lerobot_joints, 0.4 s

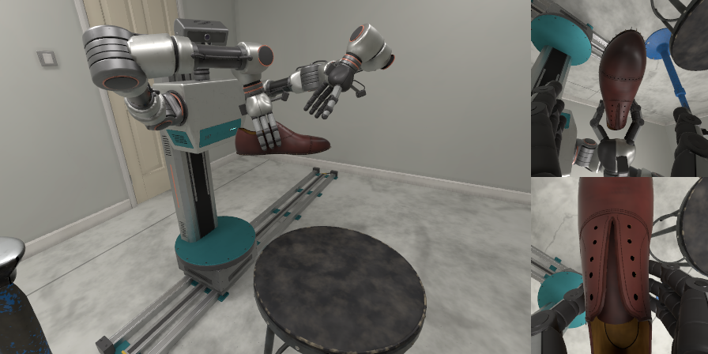R joints 124 43 -106 115 -74 75 -58, 462 -144 882, 22 14 -97, 61 -79 3, 59, tips 0 -40 144, 23 37 147, 0 36 147, -23 34 146. L joints 102 4 -86 39 -50 105 -9, 582 -43 962, -41 -40 -82, 61 -79 8, 126, tips 0 76 145, 23 -74 147, 0 -74 147, -23 -74 147. Torso joints 449. Camera 891 -816 1099, -51 76 -39, 84 54 -4
{"right_j1.pos": 123.7, "right_j2.pos": 43.3, "right_j3.pos": -106.3, "right_j4.pos": 115.2, "right_j5.pos": -74.2, "right_j6.pos": 74.8, "right_j7.pos": -58.5, "right_grip.pos": 47, "right_thumb_x.pos": 0.0, "right_thumb_y.pos": -40.0, "right_thumb_z.pos": 144.5, "right_index_x.pos": 23.0, "right_index_y.pos": 37.4, "right_index_z.pos": 146.9, "right_middle_x.pos": 0.0, "right_middle_y.pos": 36.4, "right_middle_z.pos": 146.6, "right_ring_x.pos": -23.0, "right_ring_y.pos": 33.8, "right_ring_z.pos": 146.3, "left_j1.pos": 101.8, "left_j2.pos": 3.5, "left_j3.pos": -86.3, "left_j4.pos": 38.8, "left_j5.pos": -50.1, "left_j6.pos": 105.3, "left_j7.pos": -9.2, "left_grip.pos": 100, "left_thumb_x.pos": 0.0, "left_thumb_y.pos": 75.7, "left_thumb_z.pos": 144.9, "left_index_x.pos": 23.0, "left_index_y.pos": -74.0, "left_index_z.pos": 146.6, "left_middle_x.pos": 0.0, "left_middle_y.pos": -74.0, "left_middle_z.pos": 146.6, "left_ring_x.pos": -23.0, "left_ring_y.pos": -74.0, "left_ring_z.pos": 146.6, "t1.pos": 449.3}

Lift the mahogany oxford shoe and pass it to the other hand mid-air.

{"right_j1.pos": 123.7, "right_j2.pos": 43.5, "right_j3.pos": -106.3, "right_j4.pos": 115.3, "right_j5.pos": -74.2, "right_j6.pos": 74.7, "right_j7.pos": -58.4, "right_grip.pos": 35, "right_thumb_x.pos": 0.0, "right_thumb_y.pos": -12.9, "right_thumb_z.pos": 137.9, "right_index_x.pos": 23.0, "right_index_y.pos": 21.4, "right_index_z.pos": 143.5, "right_middle_x.pos": 0.0, "right_middle_y.pos": 21.1, "right_middle_z.pos": 144.3, "right_ring_x.pos": -23.0, "right_ring_y.pos": 19.8, "right_ring_z.pos": 143.5, "left_j1.pos": 99.2, "left_j2.pos": 4.7, "left_j3.pos": -86.1, "left_j4.pos": 45.5, "left_j5.pos": -51.2, "left_j6.pos": 100.7, "left_j7.pos": -6.5, "left_grip.pos": 96, "left_thumb_x.pos": 0.0, "left_thumb_y.pos": 70.7, "left_thumb_z.pos": 144.9, "left_index_x.pos": 23.0, "left_index_y.pos": -69.0, "left_index_z.pos": 146.6, "left_middle_x.pos": 0.0, "left_middle_y.pos": -69.0, "left_middle_z.pos": 146.6, "left_ring_x.pos": -23.0, "left_ring_y.pos": -69.0, "left_ring_z.pos": 146.6, "t1.pos": 449.3}
